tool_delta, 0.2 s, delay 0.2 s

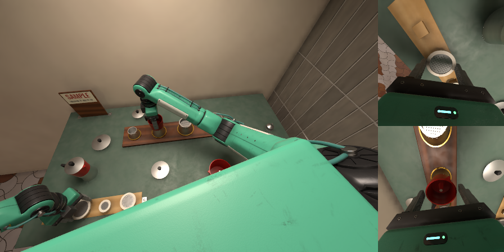R -168 583 445, 0 100 0, 21 0 -98, 88. L -450 685 61, 0 100 0, 52 0 85, 74. Base. Camera 717, 0 82 57, 100 0 0

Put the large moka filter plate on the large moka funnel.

R499499480500500446500 L500500500500500500490 B500500500
